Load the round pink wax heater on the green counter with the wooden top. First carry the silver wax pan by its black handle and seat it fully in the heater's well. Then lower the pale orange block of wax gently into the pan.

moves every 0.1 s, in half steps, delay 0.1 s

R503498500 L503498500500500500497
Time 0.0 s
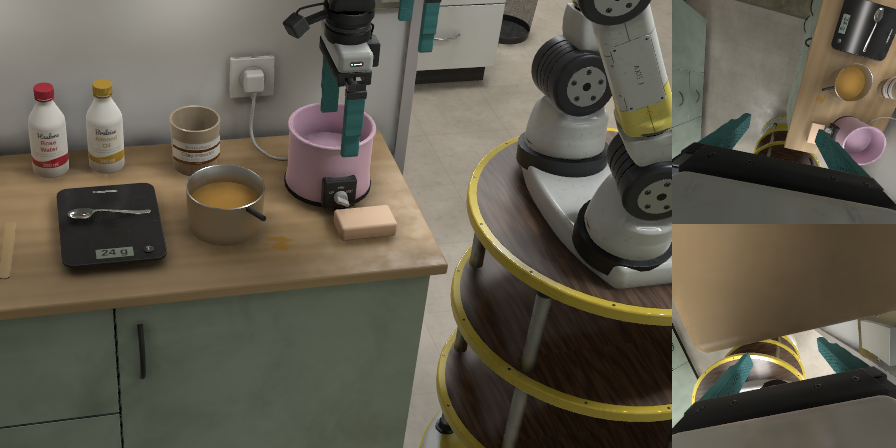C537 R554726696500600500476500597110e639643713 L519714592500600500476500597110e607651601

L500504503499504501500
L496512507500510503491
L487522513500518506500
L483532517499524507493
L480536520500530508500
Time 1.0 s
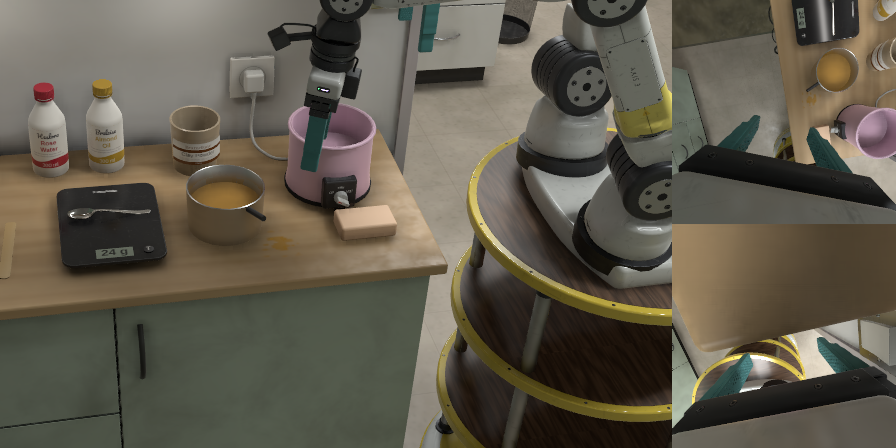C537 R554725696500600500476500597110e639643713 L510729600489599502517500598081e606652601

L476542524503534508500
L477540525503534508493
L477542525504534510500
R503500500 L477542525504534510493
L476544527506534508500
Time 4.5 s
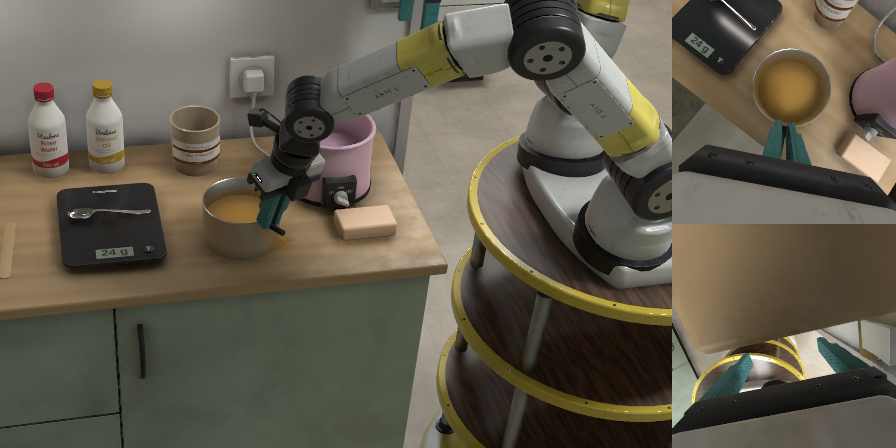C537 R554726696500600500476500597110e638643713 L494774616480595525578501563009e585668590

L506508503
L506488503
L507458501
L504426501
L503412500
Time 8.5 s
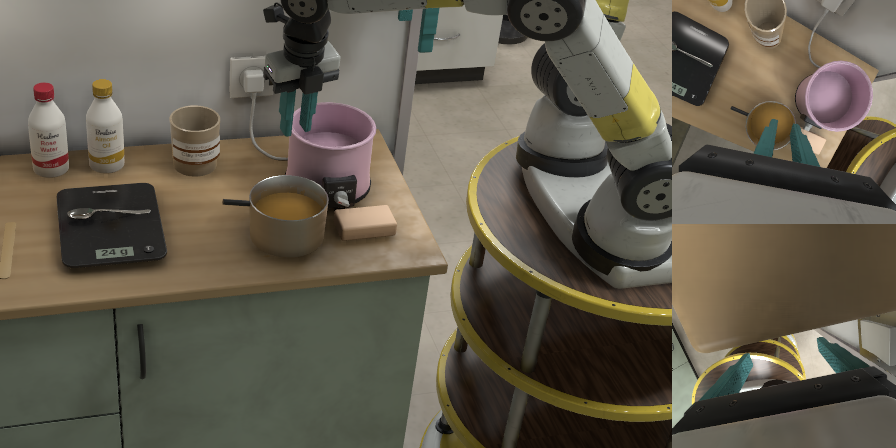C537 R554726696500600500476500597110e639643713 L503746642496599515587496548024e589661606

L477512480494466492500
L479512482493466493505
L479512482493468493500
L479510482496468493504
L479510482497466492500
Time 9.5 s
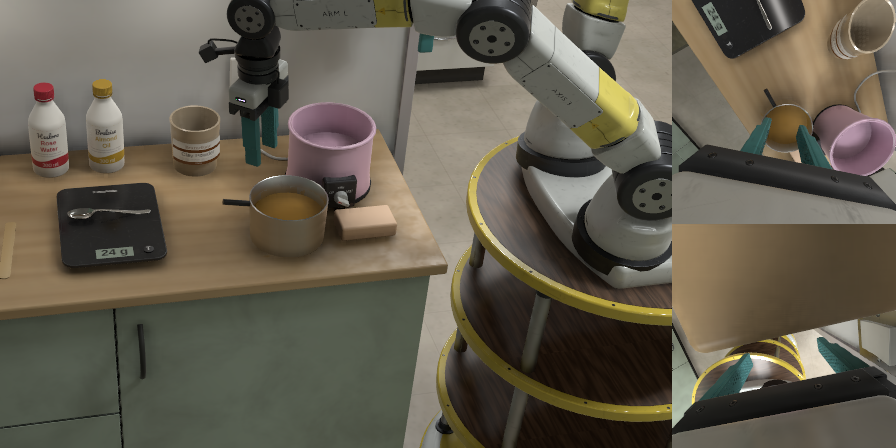C537 R554726696500600500476500597110e639643713 L490752632507600507540491591045e573674613

L483516486500468492500
L484518487500470492504
L484520487500470492500
L486522491501470490500
L489524491503470492500
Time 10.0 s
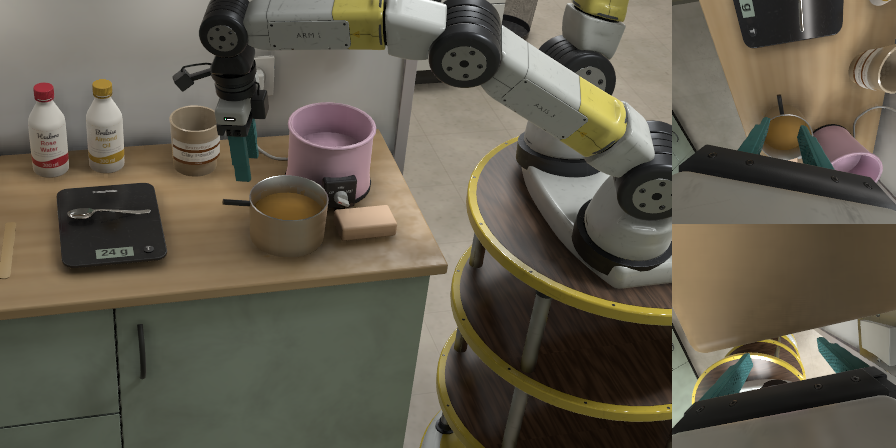C537 R554726696500600500476500597110e639643713 L484757629513599510511488599049e564686614

L490524493501472493500
L493524493501472493500
L494524494503474494500
L494518494504482496500
L497512497503488497500
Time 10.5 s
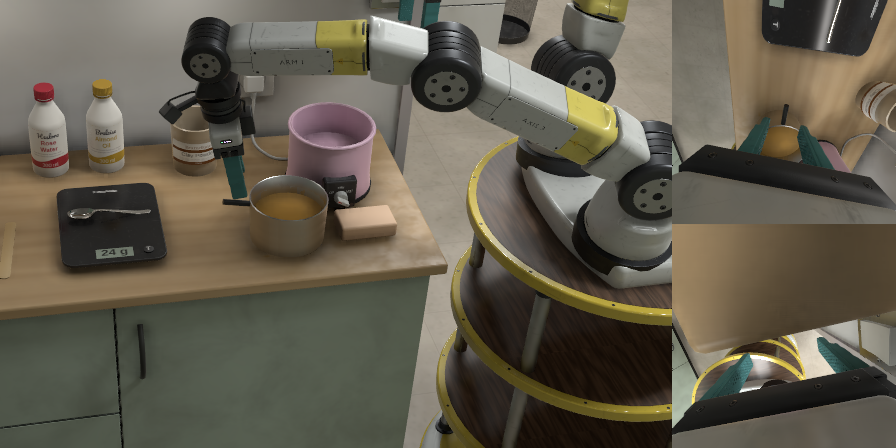C537 R554726696500600500476500597110e639643713 L481764627517597516484487598049e558696613

L500506500
L503500500500498500500
hold
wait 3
L504498499
L506496500
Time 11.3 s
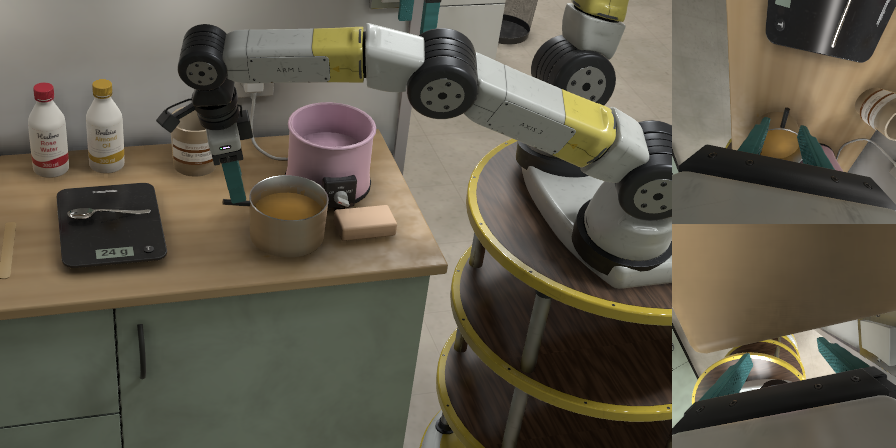C537 R554726696500600500476500597110e639643713 L481766627518597518480486597049e557698613

hold
L504498499
hold
hold
L508516503501500496500
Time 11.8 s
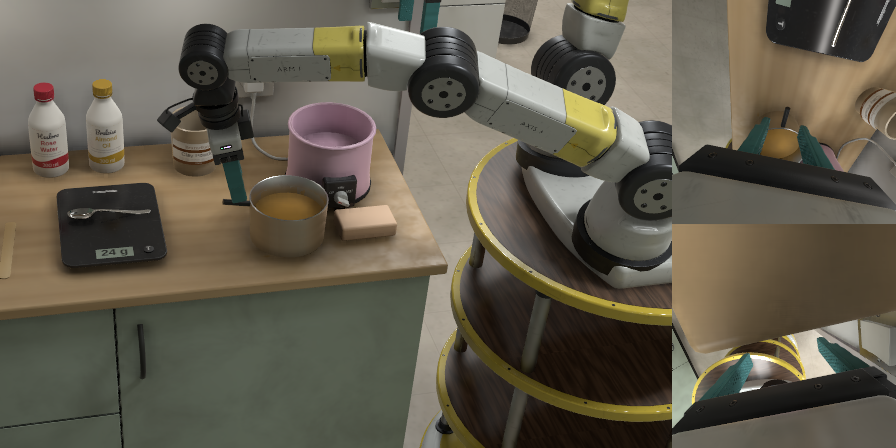C537 R554726696500600500476500597110e639643713 L481765627518597518480486597049e557698613

L513532507500500492500
L514542509500500492500
L514540509501500493500
L513534507
L511526506
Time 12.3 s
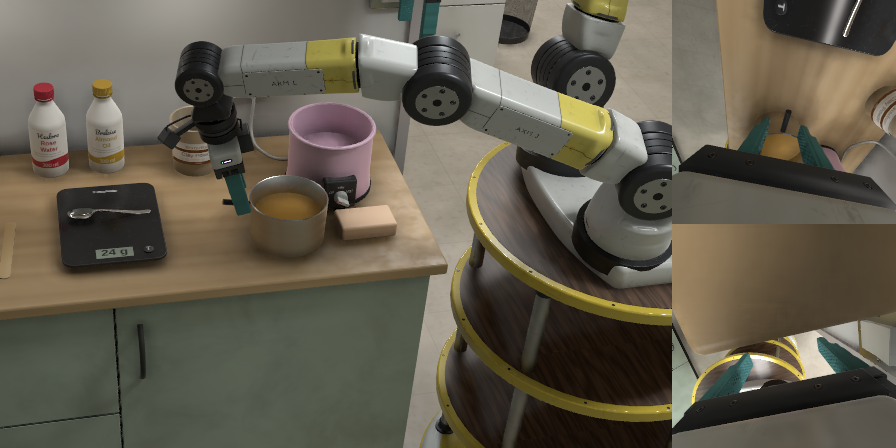C537 R554726696500600500476500597110e639643713 L483773628523596518480487597049e555702613

L507512501
hold
hold
L503498500500500500460
L503498500500500500460
L503500500500500500460
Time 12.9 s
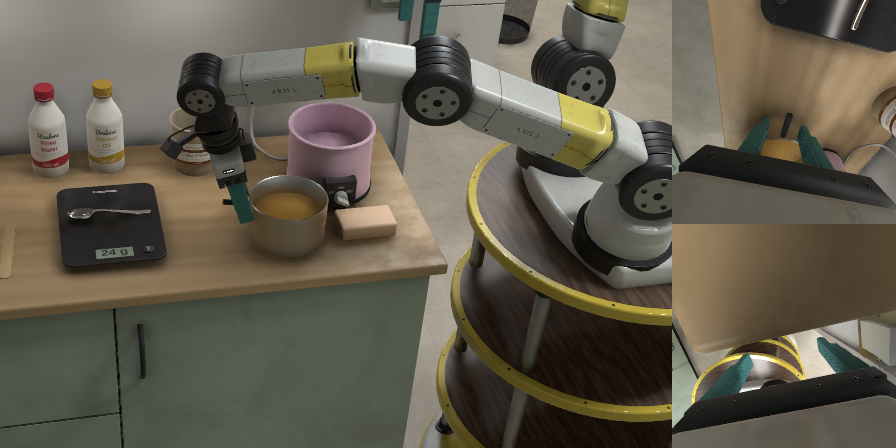C537 R554726696500600500476500597110e639643713 L484777629524595518479487597049e556702613

hold
L503498500500500500460
L503498500500500500479
hold
hold
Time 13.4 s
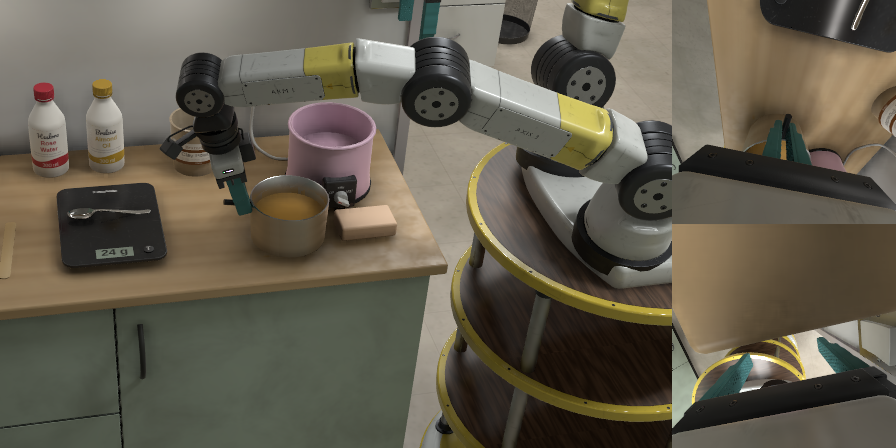C537 R554726696500600500476500597110e639643713 L484777629524595518479487597010e555702613

hold
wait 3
L504496499
L504488499
L504476499
L504466499
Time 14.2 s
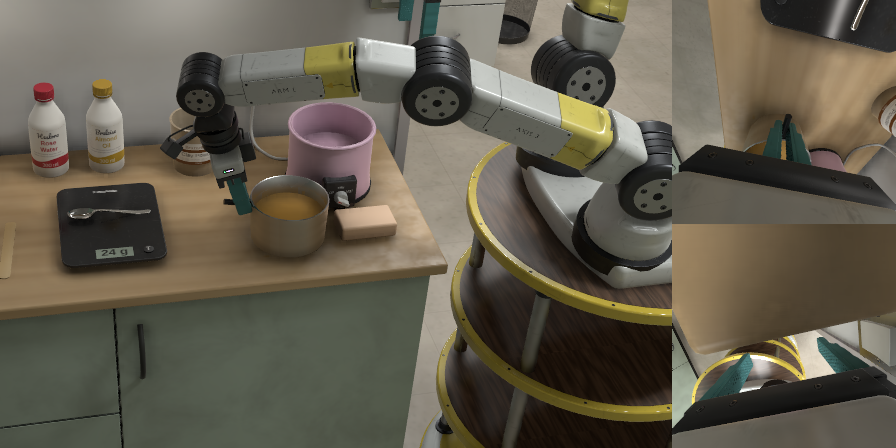C537 R554726696500600500476500597110e639643713 L484777629524595518479487597009e556702613

L504462499
L506466497
L506474497
L504486499
hold
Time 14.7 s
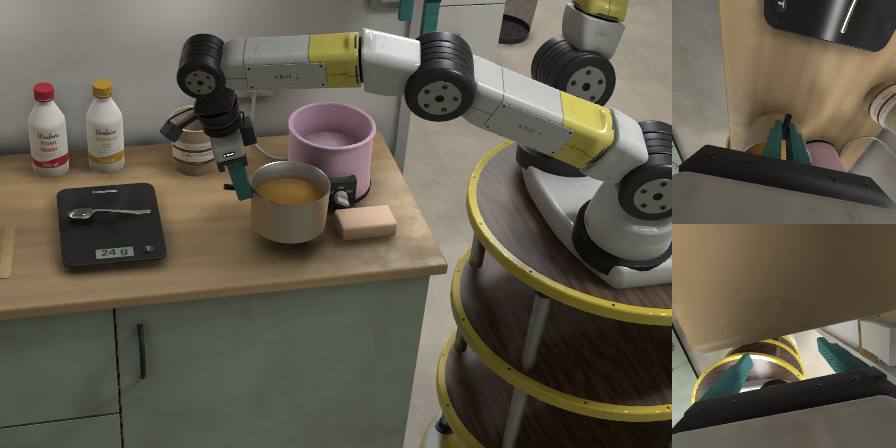C537 R554726696500600500476500597110e639643713 L484769629524595518479487597009e556700613

hold
hold
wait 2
L507496499
hold
hold
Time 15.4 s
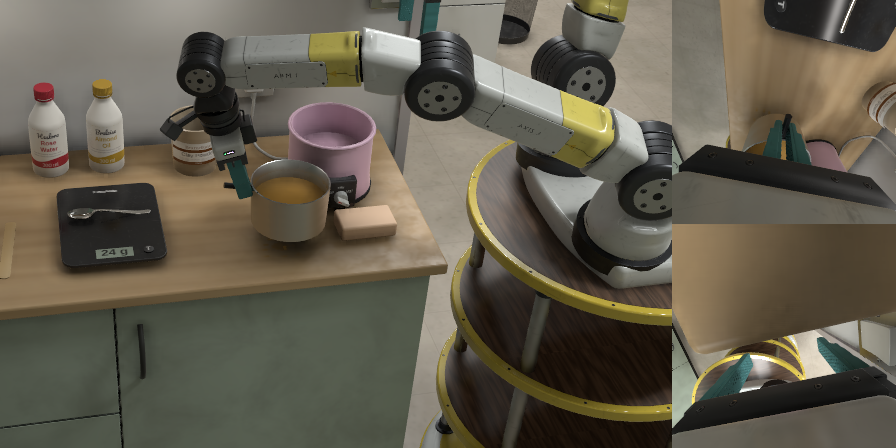C537 R554726696500600500476500597110e639643713 L484769629523596518479487597009e556700614

hold
L508482494500496497500
L511464489500490497500
L514446483501486499500
L518436479501484499500
L521426476501480499500
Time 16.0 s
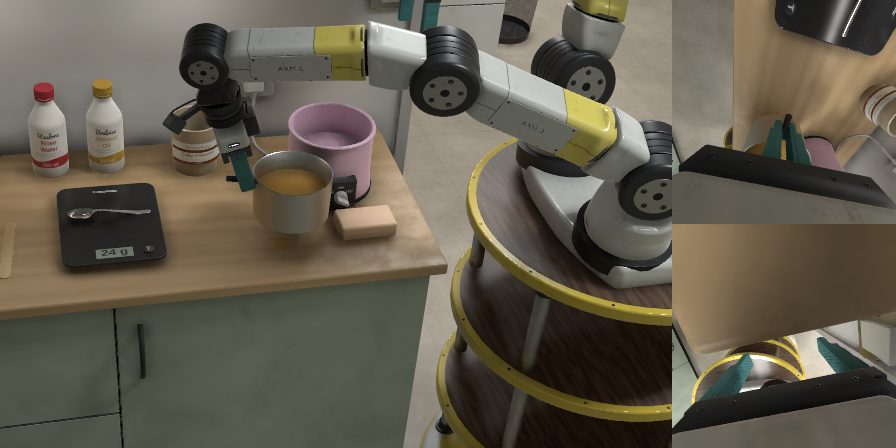C537 R554726696500600500476500597110e639643713 L485762627523595520473487595009e558696612

L523422477501478499500
L525422486500476497500
L527428496499474499500
L533442513500474500500
L534454528501474499500
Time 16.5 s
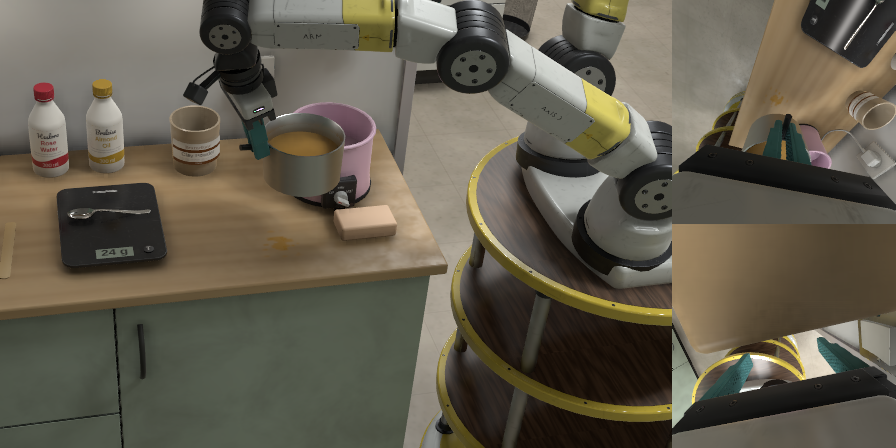C537 R554726696500600500476500597110e639643713 L491743623518595524453487587009e567682608

L535472544500472497500
L535488558500472497500
L538496567501476499500
L537500568501476499500
L537502568501476499500
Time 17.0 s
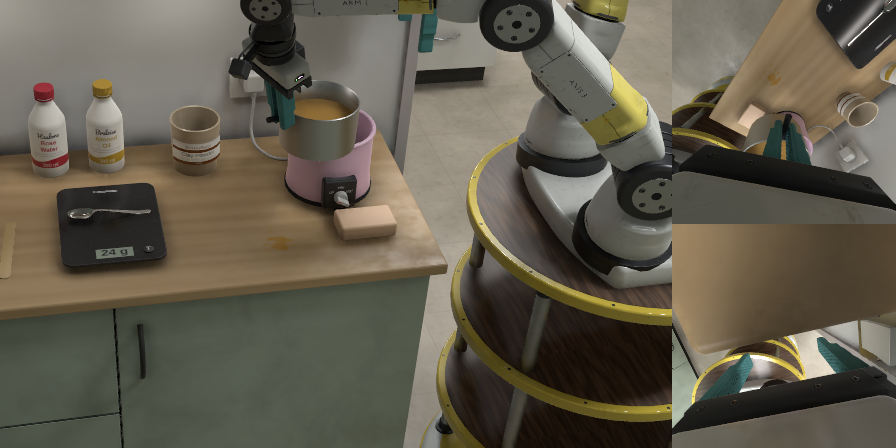C537 R554726696500600500476500597110e639643713 L500737636511596528432487572009e580667611

L535502567501476499500
L534500562501480499500
L530500555501482499500
L523500542501486499500
L517498528501490499500
